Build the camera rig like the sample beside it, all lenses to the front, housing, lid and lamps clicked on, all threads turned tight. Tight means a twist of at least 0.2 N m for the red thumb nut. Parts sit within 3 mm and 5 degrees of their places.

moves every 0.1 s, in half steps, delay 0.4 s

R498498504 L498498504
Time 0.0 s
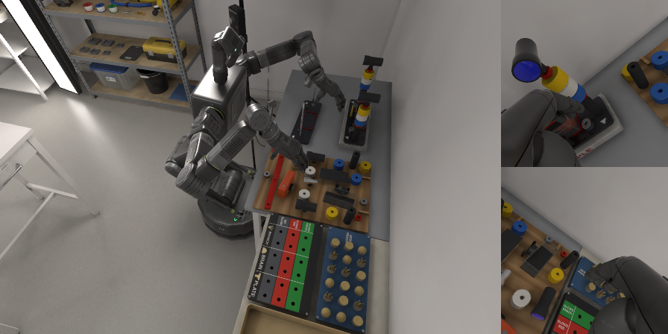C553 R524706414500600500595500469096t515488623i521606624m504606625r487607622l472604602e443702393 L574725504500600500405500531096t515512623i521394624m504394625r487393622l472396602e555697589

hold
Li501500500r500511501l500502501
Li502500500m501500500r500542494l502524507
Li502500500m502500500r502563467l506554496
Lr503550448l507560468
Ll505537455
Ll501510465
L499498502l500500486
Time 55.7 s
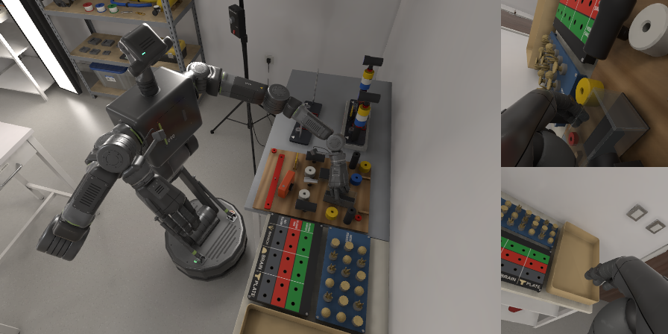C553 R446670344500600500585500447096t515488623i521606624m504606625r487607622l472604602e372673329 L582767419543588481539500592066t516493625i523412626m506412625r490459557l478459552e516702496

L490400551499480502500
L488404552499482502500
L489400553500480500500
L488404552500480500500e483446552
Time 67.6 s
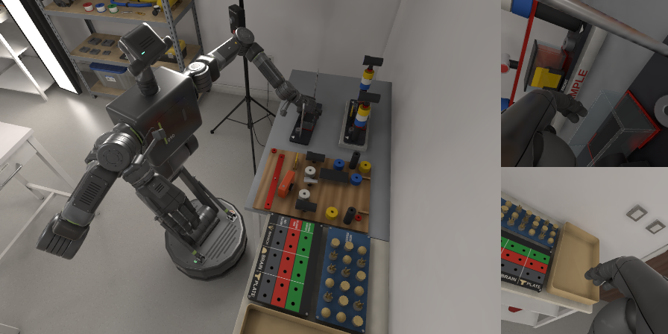C553 R446670344500600500585500447096t515488623i521606624m504606625r487607622l472604602e372673329 L561764539519588543408502538084t515503624i523403626m506404625r490459566l478461559e480684575

L486420462498538504500t500497500i500504500m500504500
L487422462498538504500t500497500
L487422462498538504500t501487498i499507499m500507498r500500498l501499498
L486422462496538503500t500498500i500502500m500502500r500500501l501500500
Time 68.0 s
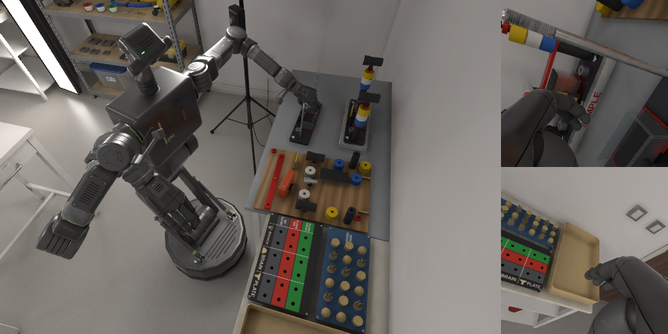C553 R446670344500600500585500447096t515488623i521606624m504606625r487607622l472604602e372673329 L559746533526589537416502555055t515488624i524417626m506418625r490460566l478461560e472684580

L486422460496538503500t500503500m500499500r500500501
L486426460498538504500
L486432457497542505500
L485442454499544506500
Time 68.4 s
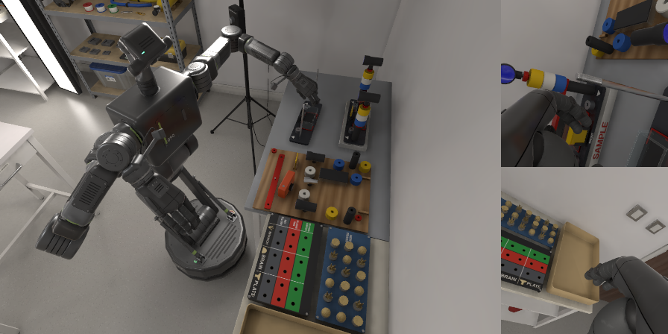C553 R446670344500600500585500447096t515488623i521606624m504606625r487607622l472604602e372673329 L557730525533590527434502575042t516480623i523422625m506423624r490459565l479461559e468684581

L485456453499546506500
L485470450499550506500
L485482450499550506500
L484492447500552504500
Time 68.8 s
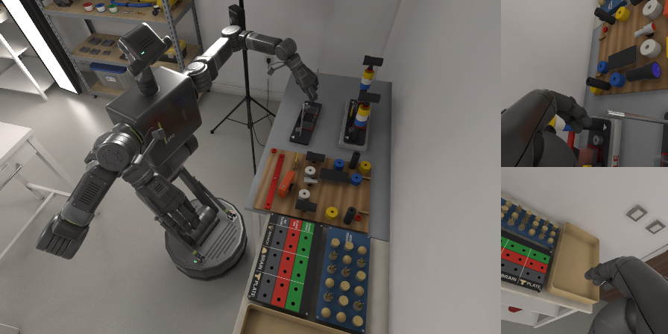C553 R446670344500600500585500447096t515488623i521606624m504606625r487607622l472604602e372673329 L554715516537592515459502591049t515485624i524421626m506421625r490460566l479461560e469683581

L484496447500552504500
L484498447500552504500
L484498447502550505500
L484500447502550505500
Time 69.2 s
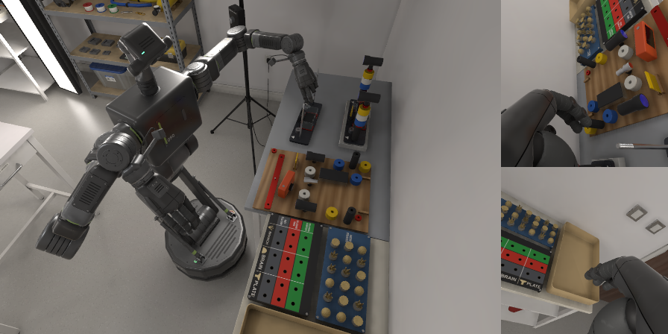C553 R446670344500600500585500447096t515488623i521606624m504606625r487607622l472604602e372673329 L550710505536593502493501600049t515485624i524421626m506421625r490460566l479461560e476682577

L484500447502552505500
L485498448504550506500
Re502500501 L485498446504550504500e553482448
L483498445504552504500e549480446
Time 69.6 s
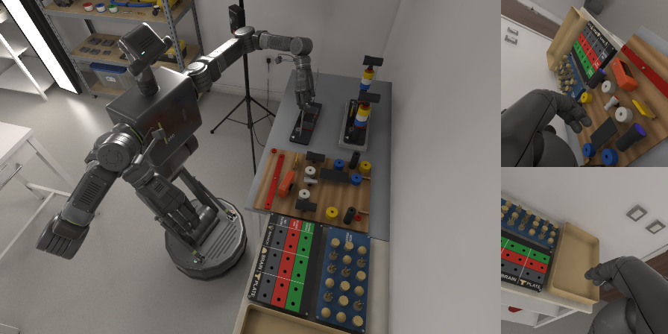C553 R446670344500600500585500447096t515488623i521606624m504606625r487607622l472604602e372673329 L547710494531594489530501595049t515485624i524421626m506421625r490460566l479461560e485680572

L484496447503552504500
L484500447504552504500
L484502447505550503500
L483508445505550503500
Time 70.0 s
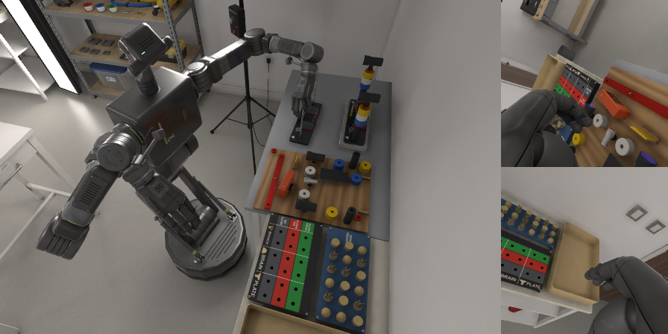C553 R446670344500600500585500447096t515488623i521606624m504606625r487607622l472604602e372673329 L543710482522596482563501578049t515485624i524421626m506421625r490460566l479461560e497678562

L484514447505550503500
L484526447506550501500e535498424
L485536450504548500500e530502426
L484546452504546500500e524504429
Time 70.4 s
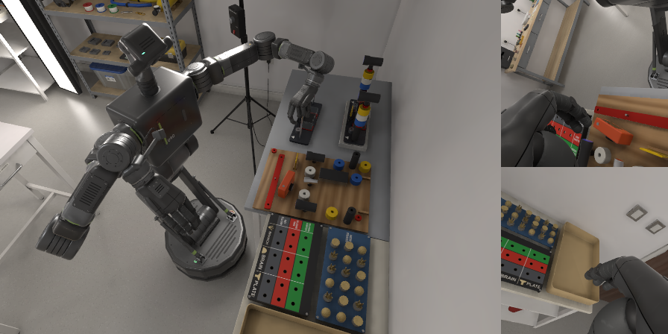C553 R446670344500600500585500447096t515488623i521606624m504606625r487607622l472604602e372673329 L540710471512597478587501550049t515485624i524421626m506421625r490460566l479461560e507675549

L485554454504544500500
L485554454504544500500
L485556454504544500500
L485556454505542498500
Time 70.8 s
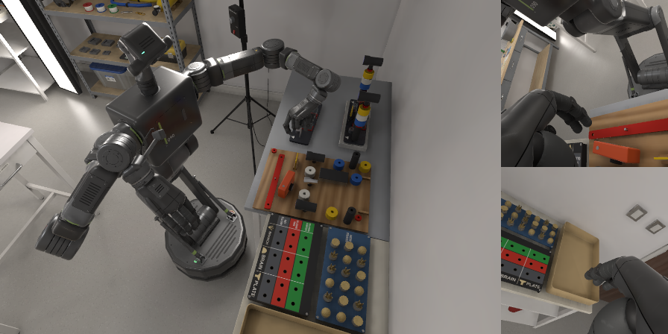C553 R446670344500600500585500447096t515488623i521606624m504606625r487607622l472604602e372672329 L536717460503598479599500516049t515485624i524421626m506421625r490460566l479461560e515674533

L485558454504542497500
L484560456504540497500
L484564461504536497500e499524430
L486566469504528497500e496522440
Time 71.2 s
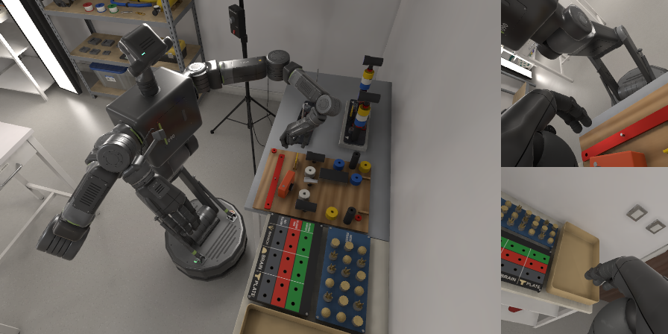C553 R446670344500600500585500447096t515488623i521606624m504606625r487607622l472604602e372673329 L533729450496598483599501484049t515485624i524421626m506421625r490460566l479461560e519678517

L492564480501516498500e495526460
L495548491e496522480
L497522501
hold
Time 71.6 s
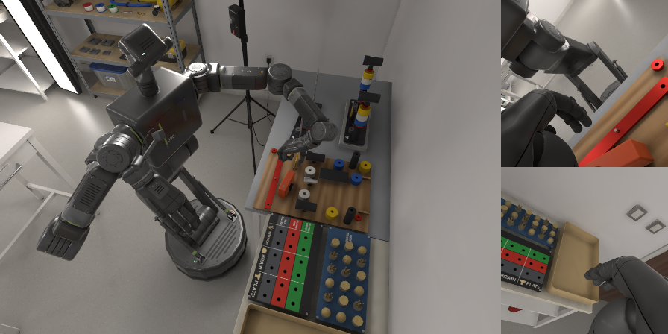C553 R446670344500600500585500447096t515488623i521606624m504606625r487607622l472604602e372673329 L530742441493599487590500457049t515485624i524421626m506421625r490460566l479461560e519684501

hold
hold
L500498500
L500500500
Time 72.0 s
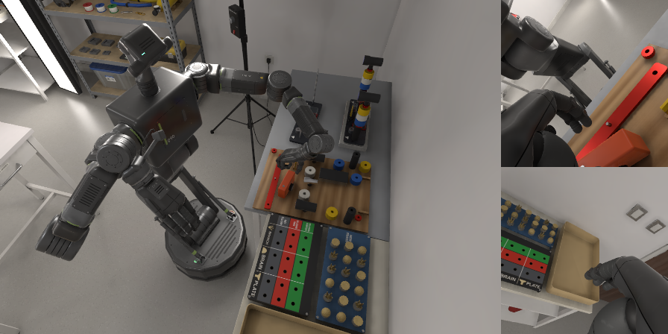C553 R446670344500600500585500447096t515488623i521606624m504606625r487607622l472604602e372673329 L529751439493599488588500453049t515485624i524421626m506421625r490460566l479461560e519688496

L497510501
L497522501
L496536498
L496542498
L496544498
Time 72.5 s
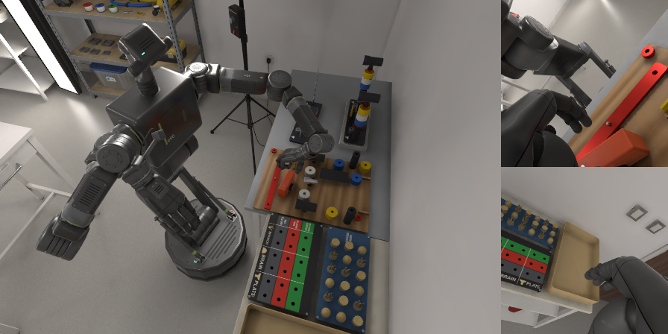C553 R446670344500600500585500447096t515488623i521606624m504606625r487607622l472604602e372673329 L529751439493599487588500453049t515485624i524421626m506421625r490460566l479461560e519688496

L497540496
L497530496
L496520500
L497510501
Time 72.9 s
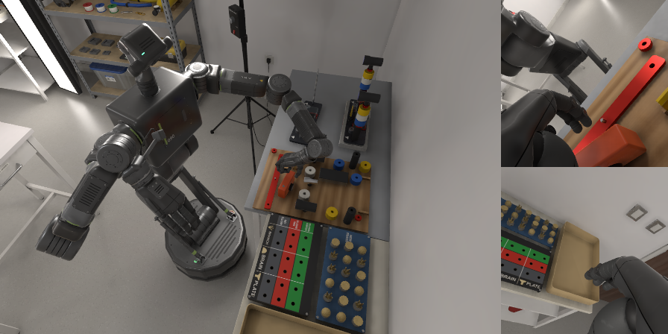C553 R446670344500600500585500447096t515488623i521606624m504606625r487607622l472604602e372673329 L529758438493599487588500453049t515485624i524421626m506421625r490460566l479461560e518691494

hold
hold
hold
hold
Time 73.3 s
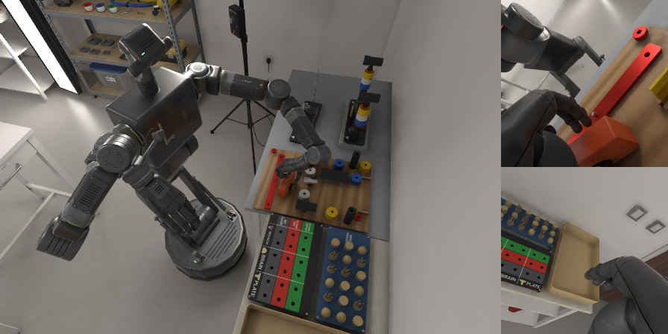C553 R446670344500600500585500447096t515488623i521606624m504606625r487607622l472604602e372673329 L529765437493599487588500453049t515485624i524421626m506421625r490460566l479461560e517695492

hold
L500496504
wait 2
L498498504
hold
Lt500497501i500503500m500502501
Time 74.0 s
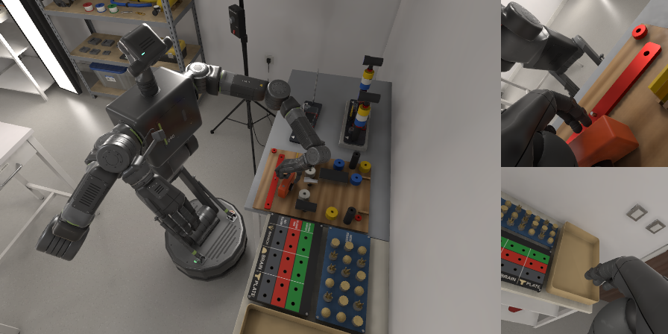C553 R446670344500600500585500447096t515488623i521606624m504606625r487607622l472604602e372673329 L529765437493599487588500453049t515485624i524421626m506421625r490460566l479461560e517696492

Lt500495501i500505500m500505501
Li500506500m500505500
Lt500495500i500506500m500506500
Lt500495500i500506500m500506500
Lt500495500i500506500m500506500
Lt500495500i500501500m500506500
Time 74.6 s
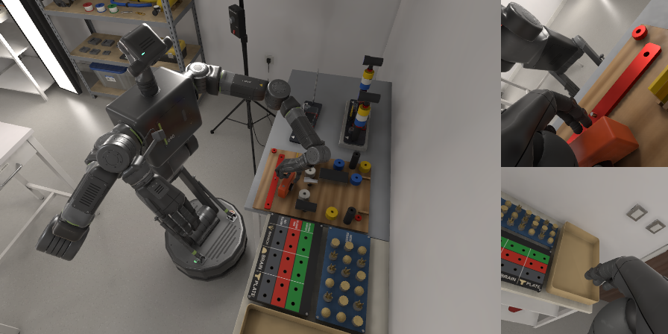C553 R446670344500600500585500447096t515488623i521606624m504606625r487607622l472604602e372673329 L528765438493599487588500453045t515483625i524424626m506423626r490460566l479461560e517696492

Lt500499499i500502499m500502499
Lt501487497i499507498m500506497r500500499l500500499
Lt502476493i499513497m499511495r500500497l500500497
Lt503468489i498516495m499515494
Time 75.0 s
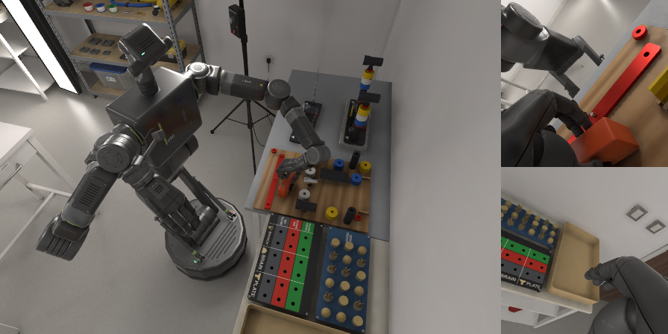C553 R446670344500600500585500447096t515488623i521606624m504606625r487607622l472604602e372673329 L528765438493599487588500453032t515478625i524431626m506430626r490460566l479461560e517696492

L499498502r500500497l501500497
Li498516495m499515494r500500497l501499497
hold
Lr500500497l500500498
Ll500500498
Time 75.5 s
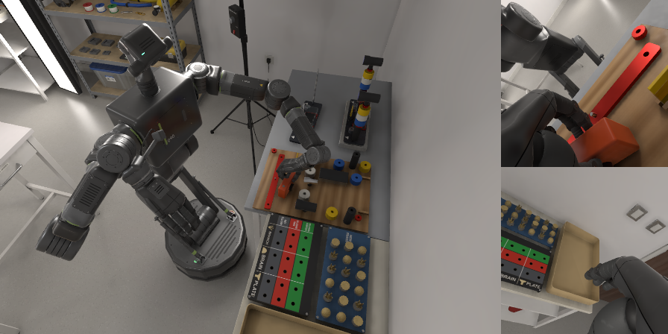C553 R446670344500600500585500447096t515488623i521606624m504606625r487607622l472604602e372673329 L529765438493599487588500453028t515476624i524432625m506432625r490460564l479461557e517696492

Lr500499497l500500498
hold
L499494502r500499498l500499499
L500476504e504482500
L500452504500498500500
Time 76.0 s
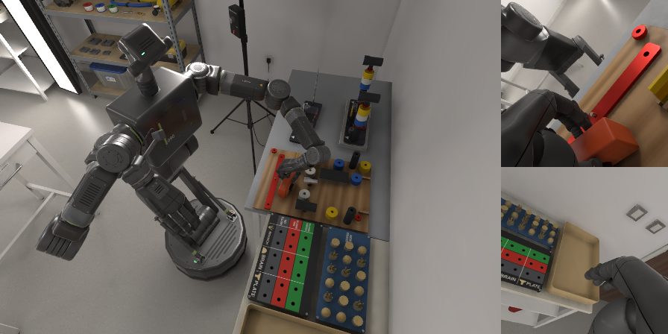C553 R446670344500600500585500447096t515488623i521606624m504606625r487607622l472604602e372673329 L528765438493599487588500453028t515475624i524432625m506432625r490460559l479460553e517696492

L503426513500490500500r500499499l500499499
L505412525500480500500
L510408534500472500500
L512414539500466500500e506456561
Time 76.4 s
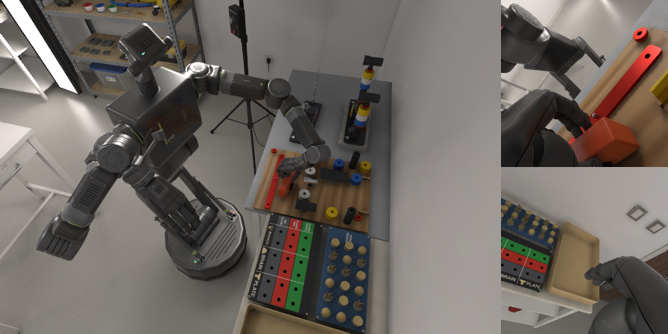C553 R446670344500600500585500447096t515488623i521606624m504606625r487607622l472604602e372673329 L529762438494599488588500453028t515475624i524432625m506432625r490459557l478459552e517694492

L511416541500464500500
L512416539499464502500
L512418539499464502500
L512418539500464500500
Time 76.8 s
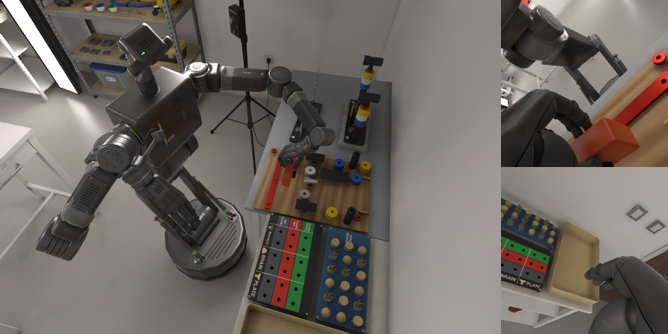C553 R446670344500600500585500447096t515488623i521606624m504606625r487607622l472604602e372672329 L530745442496599487595500468028t515475624i524432625m506432625r490458556l478459551e519687501

L512418539500462500500e490468555
Re503504499 L510418538500462500500e487468554
L511418541500464500500e482468554
L511420541500464500500e482474549
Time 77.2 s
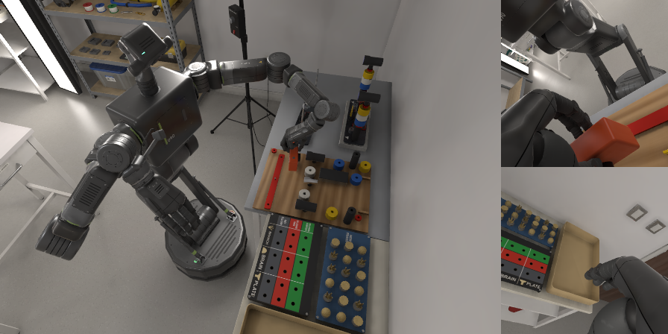C553 R446670344500600500585500447096t515488623i521606624m504606625r487607622l472604602e372672329 L533728450499599486600500494028t515475624i524432625m506432625r490458556l478459551e519679515

L511418541498462499500e484474546
L511426541500460500500e481478547
L514440545500458500500e477486551
L516450548500454500500e477492551
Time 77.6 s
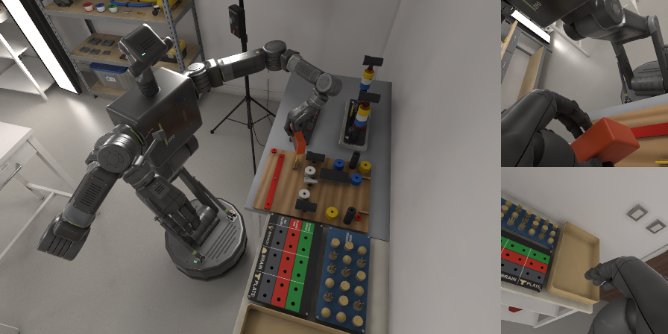C553 R446670344500600500585500447096t515488623i521606624m504606625r487607622l472604602e372673329 L536712459503599487598500521028t515475624i524432625m506432625r490458556l478459551e516673526

L515466550500452500500e472498557
L515478552498450499500e467502562
L516488553498448499500
L515494554500448500500
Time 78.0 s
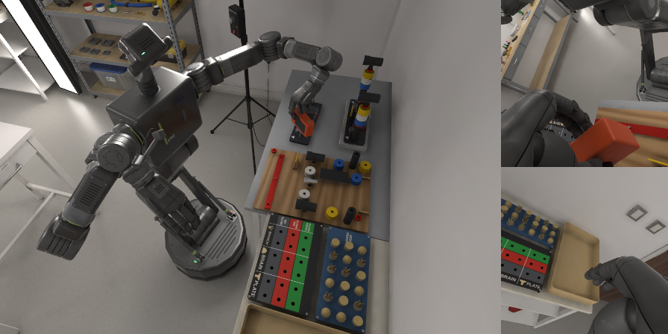C553 R446670344500600500585500447096t515488623i521606624m504606625r487607622l472604602e372673329 L539698467507599488587500549028t515475624i524432625m506432625r490458556l478459551e512668537

L516496553500450500500
L516496553500450500500
L516496553500448500500t502469489m500514495r499499499
L515496552501448498500
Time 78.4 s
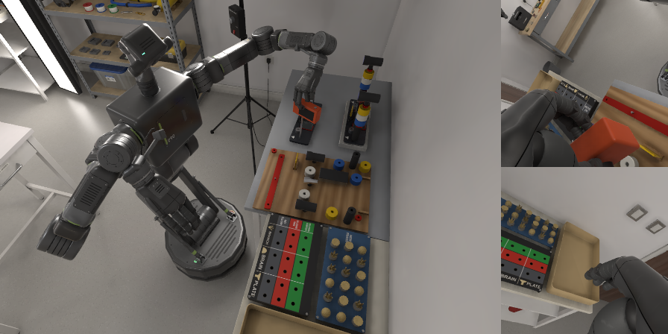C553 R446670344500600500585500447096t515488623i521606624m504606625r487607622l472604602e373673329 L543694478511599491563500577028t515475624i524432625m506432625r490458556l478459551e506669549

L515496550501450498500
L517496551501448498500
L518496549500448500500
L518496549500450500500
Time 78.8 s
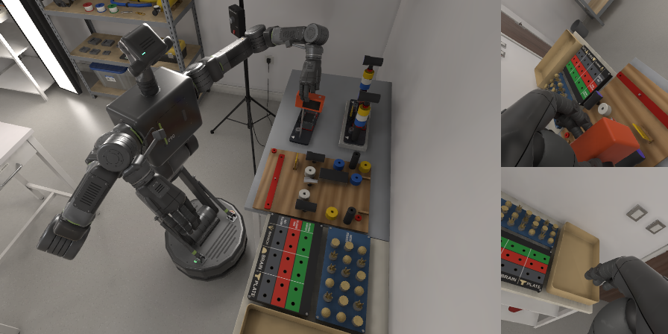C553 R446670344500600500585500447096t515488623i521606624m504606625r487607622l472604602e373673329 L547695490513599496531500595028t515475624i524433625m506432625r490457556l478458551e498672559

L517496551501450498500
L517496551501448498500
L517496551500448500500
L517496551500448500500
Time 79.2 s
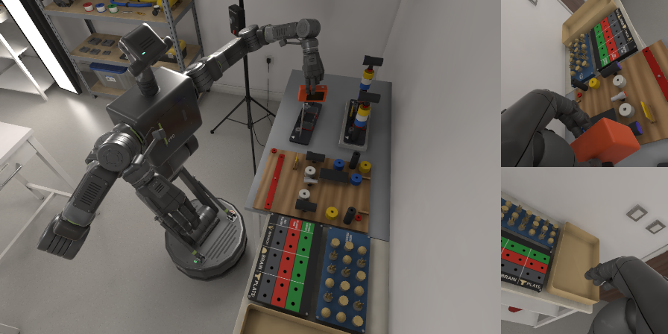C553 R446670344500600500585500447096t515488623i521606624m504606625r487607622l472604602e373673329 L551694501514599501493500600028t515475624i524433625m506432625r489457556l478458551e491676567

L517496551501448498500
L518496549501450498500
L518498549500450500500
L518498549500450500500
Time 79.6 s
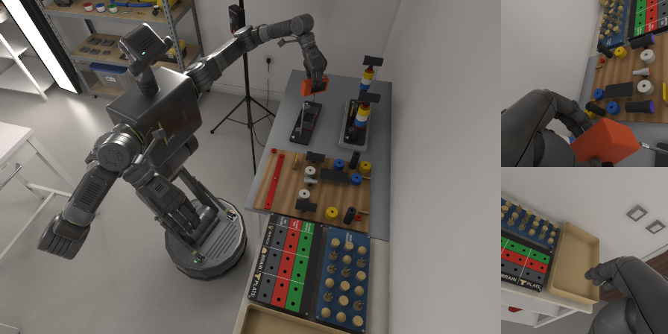C553 R446670344500600500585500447096t515488623i521606624m504606625r487607622l472604602e373673329 L555694512512599506457500590028t515475624i524433625m506432625r489457556l478458551e486679572

L518504549501450498500
L517516546501450498500
L514542538502458501500
Re501500498 L510568529502470501500e481516511
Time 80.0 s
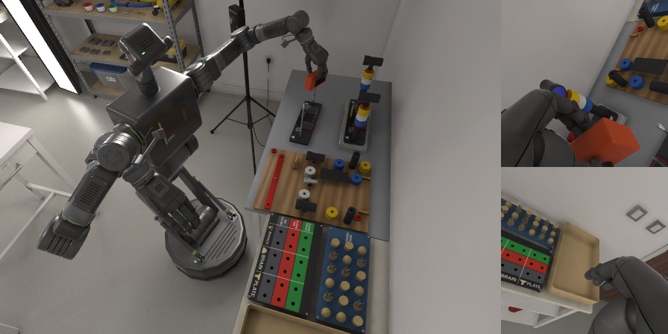C553 R446670344500600500585500447096t515488623i521606624m504606625r487607622l472604602e373673329 L559695523509599510427500569028t515475624i524433625m506432625r489457556l478458551e482681574

L507590517501482498500e476520513
L502600505501492498500e473516514
L498608499e479508510
L499608497500500500500t504469489i497517495m499515494e483506507
